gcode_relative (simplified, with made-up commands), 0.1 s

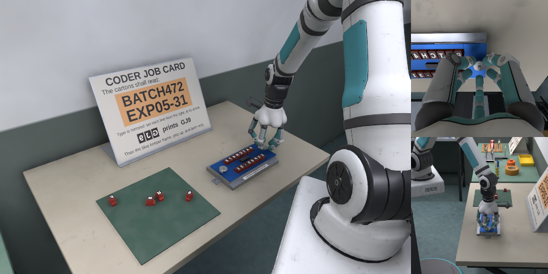R 308 -421 53, 0 0 -100, -98 -20 0, 32, tips 0 -24 147, 23 -7 146, 14 19 147, -14 20 147, -23 -7 146. Camera 174 427 604, 33 -77 -55, -90 -43 6

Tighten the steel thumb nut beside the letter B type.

G91 G1 X0.2 Y0.4 Z0.0 A0.0 B0.0 C10.9 S31.0
